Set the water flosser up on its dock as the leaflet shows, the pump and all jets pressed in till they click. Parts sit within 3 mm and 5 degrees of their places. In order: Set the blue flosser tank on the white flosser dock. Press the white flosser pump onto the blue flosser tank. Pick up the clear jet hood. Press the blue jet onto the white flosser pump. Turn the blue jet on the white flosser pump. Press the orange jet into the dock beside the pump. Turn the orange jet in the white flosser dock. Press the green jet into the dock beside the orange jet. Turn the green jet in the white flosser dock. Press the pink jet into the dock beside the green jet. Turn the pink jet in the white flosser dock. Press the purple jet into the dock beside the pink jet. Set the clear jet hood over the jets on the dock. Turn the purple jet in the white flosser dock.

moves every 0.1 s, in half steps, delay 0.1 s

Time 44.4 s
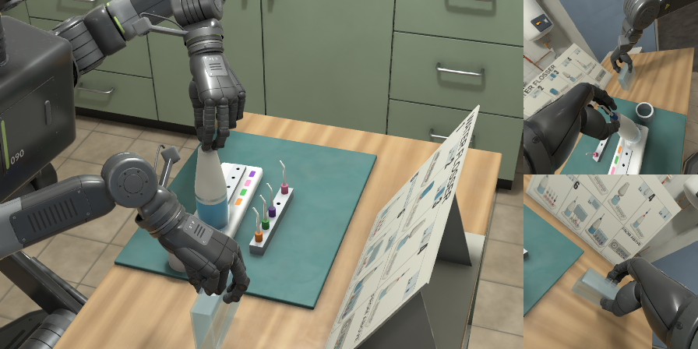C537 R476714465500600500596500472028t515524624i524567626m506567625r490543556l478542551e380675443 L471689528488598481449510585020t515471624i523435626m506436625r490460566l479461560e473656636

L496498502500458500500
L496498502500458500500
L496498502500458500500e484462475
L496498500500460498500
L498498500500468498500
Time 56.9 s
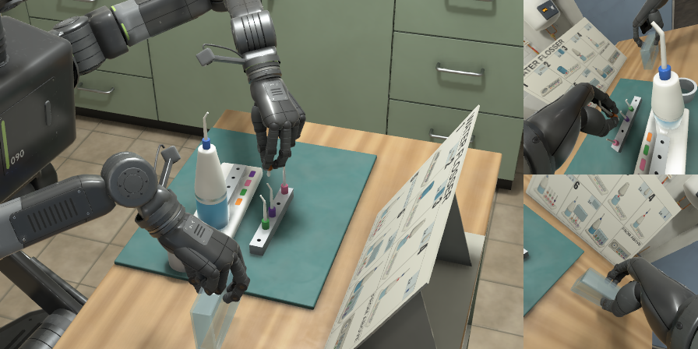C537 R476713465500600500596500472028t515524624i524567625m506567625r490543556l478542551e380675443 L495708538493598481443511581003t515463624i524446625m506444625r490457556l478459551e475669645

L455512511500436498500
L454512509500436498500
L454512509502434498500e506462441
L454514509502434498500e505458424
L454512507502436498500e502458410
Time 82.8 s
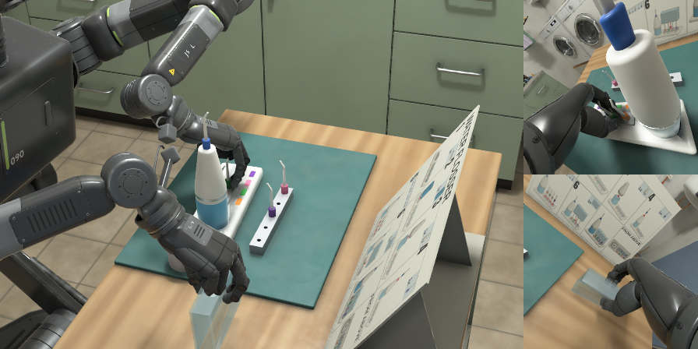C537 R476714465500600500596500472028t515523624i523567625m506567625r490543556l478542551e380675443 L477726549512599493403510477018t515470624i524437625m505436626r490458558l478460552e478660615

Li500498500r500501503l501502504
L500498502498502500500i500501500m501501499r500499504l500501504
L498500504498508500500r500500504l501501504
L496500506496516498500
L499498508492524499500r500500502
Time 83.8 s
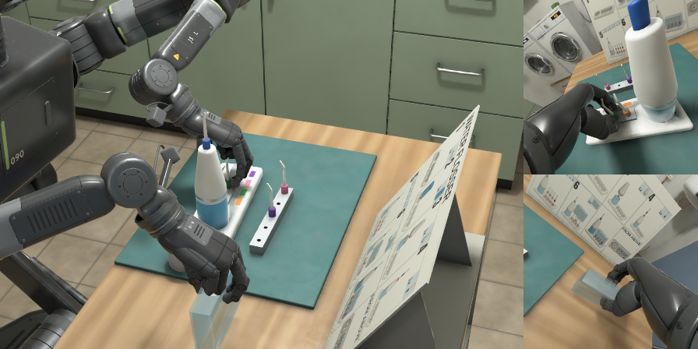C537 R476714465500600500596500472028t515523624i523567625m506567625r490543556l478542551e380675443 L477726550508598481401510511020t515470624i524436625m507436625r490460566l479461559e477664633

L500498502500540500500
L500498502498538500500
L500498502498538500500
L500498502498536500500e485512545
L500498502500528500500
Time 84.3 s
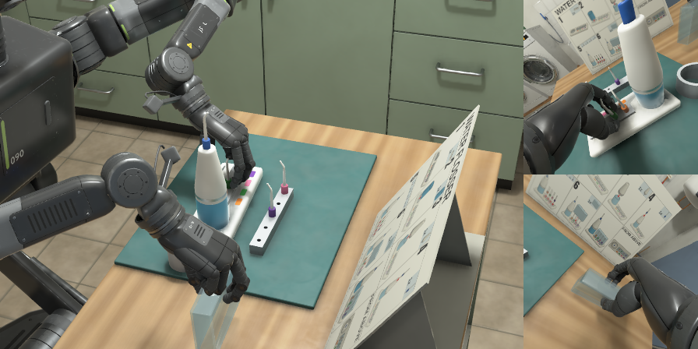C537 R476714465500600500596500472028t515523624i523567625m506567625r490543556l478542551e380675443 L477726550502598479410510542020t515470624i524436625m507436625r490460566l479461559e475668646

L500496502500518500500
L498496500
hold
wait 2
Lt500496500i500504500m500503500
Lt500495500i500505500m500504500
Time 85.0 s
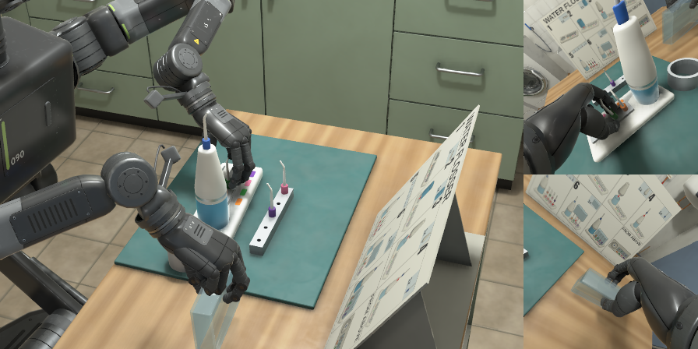C537 R476714465500600500596500472028t515523624i523567625m506567625r490543556l478542551e380675443 L477726550500598479414510549020t515470624i524436625m507436625r490460566l479461559e474668649

Li500505500m500504500
Lt500496500i500505500m500504500
Lt500496500i500506500m500504500
Lt500496500i499501499m500505500
L498498502t500499500i499503499m500501500
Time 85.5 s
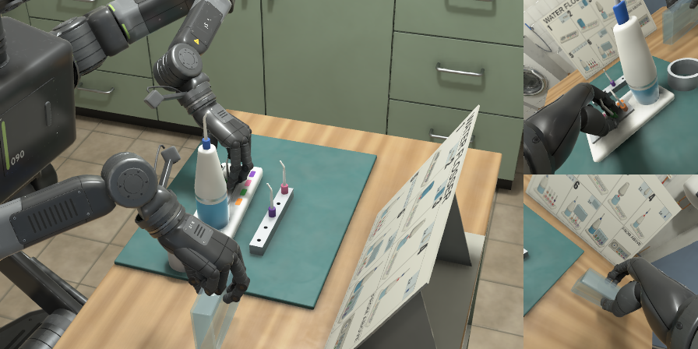C537 R476714465500600500596500472028t515523624i523567625m506567625r490543556l478542551e380675443 L477726550500598479414510549007t515464625i525442626m507441625r490460566l479461559e474668649

Lt501494497i499505498m500502498r500500499
Lt501489496i499508498m499504497r500500497l500500498
Ll501500497
L498498502500498500500r500500497
L498498502500492500500m500504499r500500497l501499497
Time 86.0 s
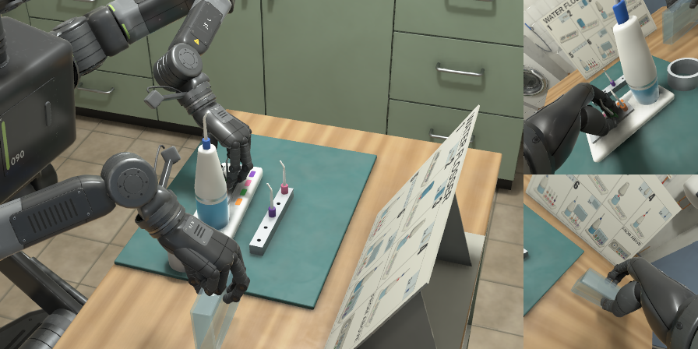C537 R476714465500600500596500472028t515523624i523567625m506567625r490543556l478542551e380675443 L477726550500598479413510549005t515462624i525443626m506442624r490460563l479461557e474668649

L498498500500484500500t501490497r500500497
L498498500500472500500i498508498r500500497l500500498
L496498500500464500500i498507497m500504498r500500497l500500498
L496500500500460500500l500500498
L496500500500458500500t503489496m500505498r500499498l500499498
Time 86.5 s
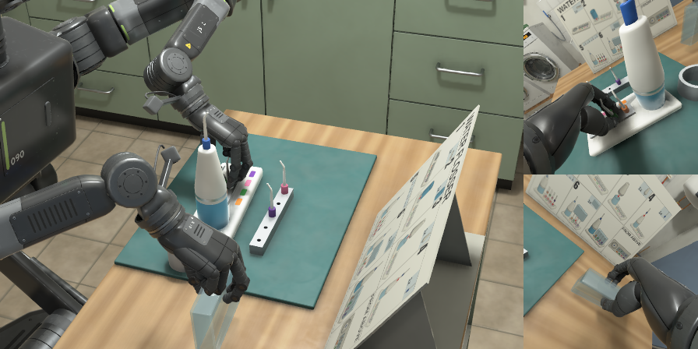C537 R476714465500600500596500472028t515523624i523567625m506567625r490543556l478542551e380675443 L477726550504598479404510527004t513462624i525444625m506442625r491460558l479461553e476666640

L496500500500458500500e510482437
L496500500500458500500t504491497i498506498m500505498r499499499l500499499
L496500500502458500500
L496500500502458500500r499499499l500499499
Rt502515496 L498498500500460500500t503490497i498507498e502490444
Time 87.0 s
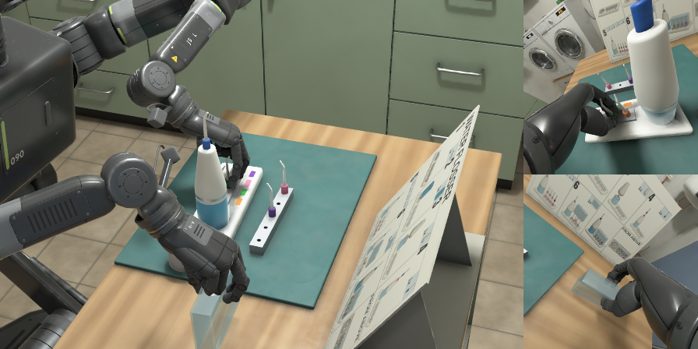C537 R476714465500600500596500472028t515523624i523567625m506567625r490543556l478542551e380675443 L477726549511598483401510492005t514462624i524443625m506442625r490459557l478459551e478663625

L498498500500464500500t504488496i498508497m499506497r500499499
L498500502500472500500r500498499l500499500
L498500502500480500500t504491497i498506498m500505498
Li498506498
L498498502t504489496i498507497
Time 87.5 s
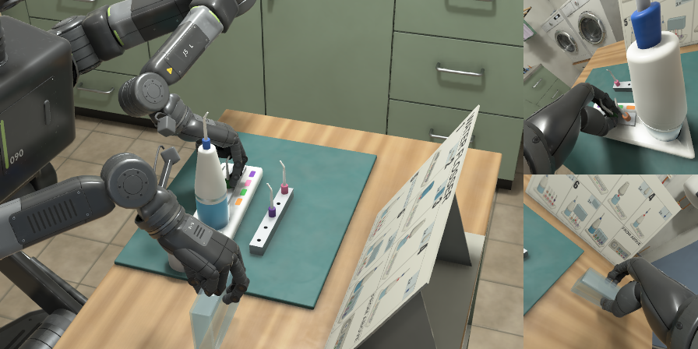C537 R476714465500600500596500472028t515524624i523567625m506567625r490543556l478542551e379675443 L477726549515598485405510471005t514462624i524443626m506442625r490457556l478458551e478662617

Lt504487496i498509497m500506498
hold
Lt503490497i498507498m499505498
L498500502500496500500i497508497
L498500502500494500500
L498500502500492500500t504489497
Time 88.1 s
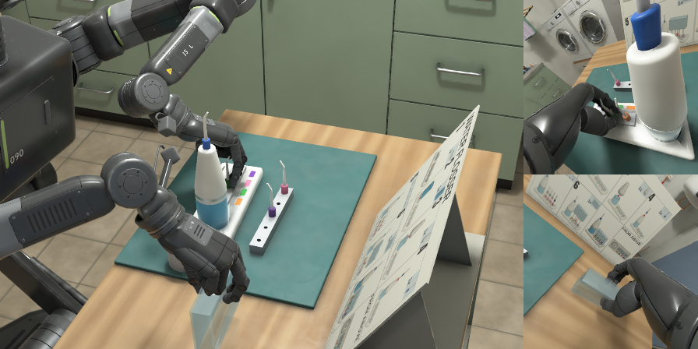C537 R476714465500600500596500472028t515524624i523567625m506567625r490543556l478542551e379675443 L477726549515598485405510469004t514462624i524443626m506443625r490457556l478458551e478662616

L498500502500492500500t504487495i498510496m500506497
L498500502500494500500t504485495m500507497
Lt504484494i498511496
L498500502500498500500
Lm500508496
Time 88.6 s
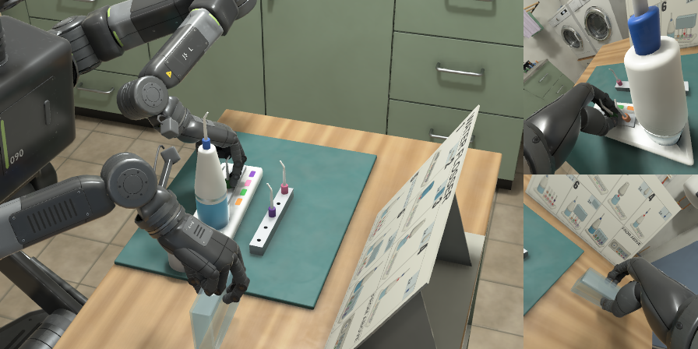C537 R476714465500600500596500472028t515524624i523567626m506567625r490543556l478542551e379675443 L477726549516598486407510465004t514462624i525444626m506443625r490457556l478458551e478662615

hold
Lt503490497i498507498m500505498
Lt501498499i499502499m500501499e496490498
L498498502t500501500i500499500m500499500e492478499
L500496502t500501500i500499500m500498500e490478497
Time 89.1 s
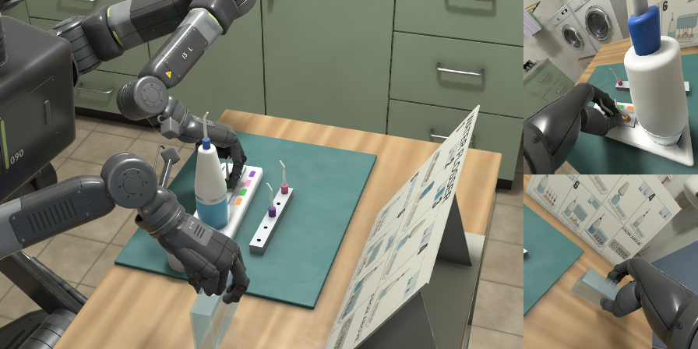C537 R476714465500600500596500472028t515524624i523567626m506567625r490543556l478542551e380675443 L477726549516598486407510465006t514463624i525443626m506442625r490457556l478458551e478660614

Lt500502500i500498500m500498500e492482499
L500494502t500502500i500498500m500497500
L498488502t500506500i500493499m500495500r500501502l500501501
L498476502t501506500i499494499r500502505l501502505
L500456502500502500500i499496500r500501504l500501503
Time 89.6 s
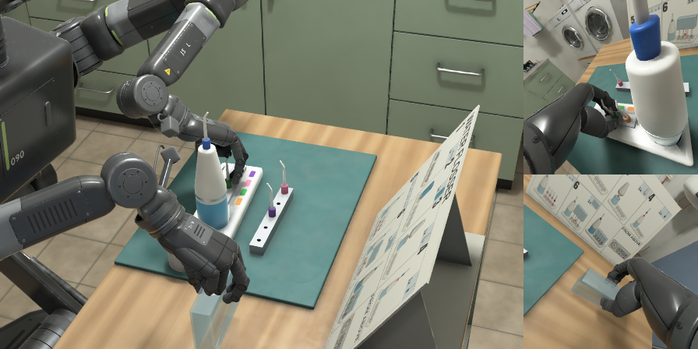C537 R476714465500600500596500472028t515524624i523567625m506567625r490543556l478542551e380675443 L477724549516598486407510465017t514469624i525436625m506436625r490458558l478459553e476657615

L502428502500504500500r500503504l501502505
L504412502500514500500r500502504l501501504
L512422501500534500500e484476563
L520444503500552500500m500500501e489496583
L524466502500562500500t500500501r500500502l500500502e498524590
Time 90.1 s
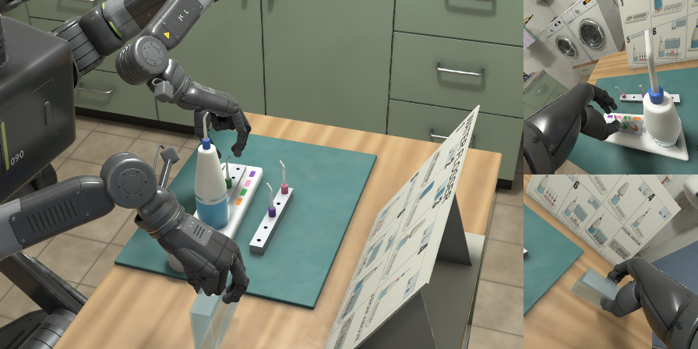C537 R476714465500600500596500472028t515524624i523567625m506567625r490543556l478542551e380675443 L479707549512598484402510485020t515471624i524435626m506435625r490460564l479461558e473651627

L524480502498562500500e504546590
L524490502498562500500e501554584
L524492502498564498500r500499501e493548581
L524498500500564498500
L524498500500564500500
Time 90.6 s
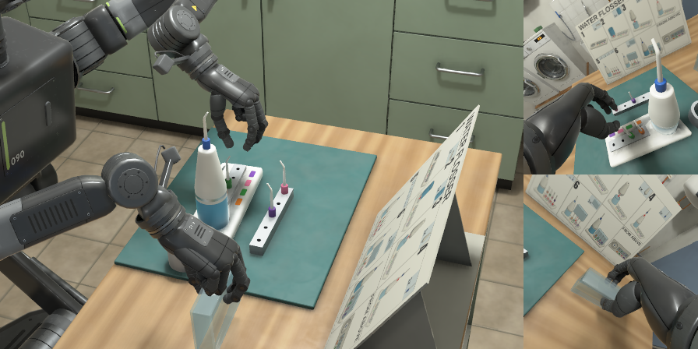C537 R476714465500600500596500472028t515524624i523567626m506567625r490543556l478542551e380675443 L485705549503598480408510537020t515471625i524435626m506436626r490460566l479461560e472662647

L524502500498562500500
L524504500498564500500
L524506500498562500500
Rt500515497 L524504498500564500500
L524506498500562500500e508524499
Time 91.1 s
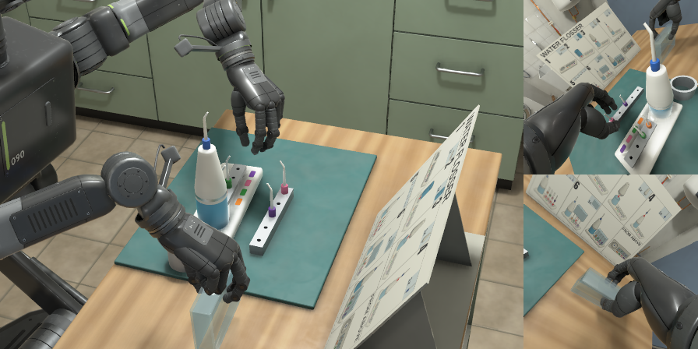C537 R477714465500600500596500472028t515524624i523567625m506567625r490543556l478542551e380675443 L491706549491598481439510579020t515471625i524435626m506436626r490460566l479461560e472672655

L524504498500564500500e513522485
L524506498498564500500e518526475
L524506496498564498500e522528467
L522506497498564498500
L522506497500564500500
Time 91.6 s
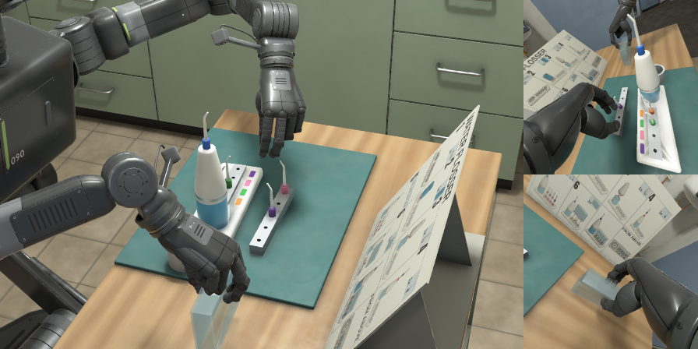C537 R477714465500600500596500472028t515523624i523567625m506567625r490543556l478542551e380675443 L497708548483598488489511599020t515471625i524435626m506436626r490460566l479461560e476678649

L522506499500564500500
L522506497500562500500
L520504497500558498500
L516504497500554498500e517500423
L512502499500542500500
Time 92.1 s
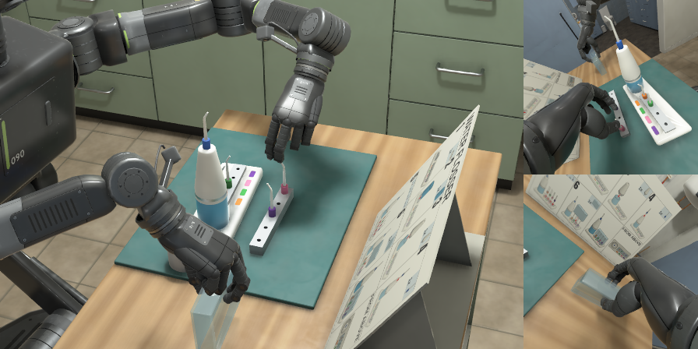C537 R477714465500600500596500472028t515523624i523567625m506567625r490543556l478542551e380675443 L502710548479598497538511592020t515471625i524435626m506436626r490460566l479461560e482681632

L508502499500528500500
hold
hold
hold
L500512500
L502528500502498500500
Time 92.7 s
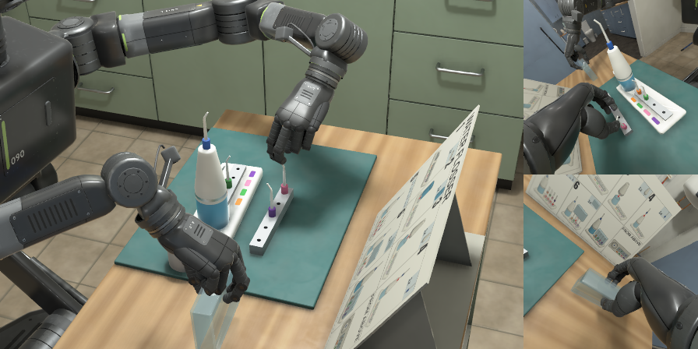C537 R476714465500600500596500472028t515523624i523567625m506567625r490543556l478542551e379675443 L504710548479598500549511586020t515471625i524435626m506436626r490460566l479461560e482682626

L502546500
L500552500
Rt502515496 L498558500
L498554500e500522504
L498544502
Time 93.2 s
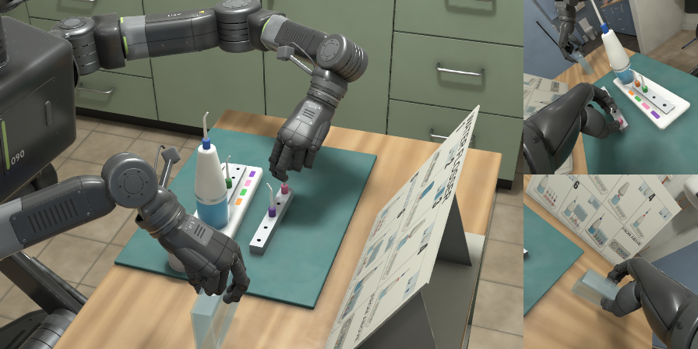C537 R477714465500600500596500472028t515523624i523567625m506567625r490543556l478542551e379675443 L504723547478598501549510587020t515471625i524435626m506436626r490460566l479461560e483688627

L498530502
L496514500
L496504500
hold
hold
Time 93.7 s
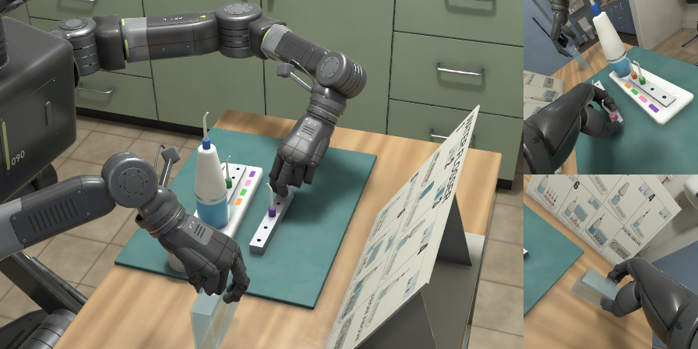C537 R476714465500600500596500472028t515523624i523567625m506567625r490543556l478542551e379675443 L504728547479598501549510587020t515471625i524435626m506436626r490460566l479461560e483689628

Lt500494500i500506500m500506500
hold
Lt500494500i500506500m500506500
Lt500494500i499507500m500506500
Lt500494500i500506500m500506500
Lt500497499i500502499m500502499
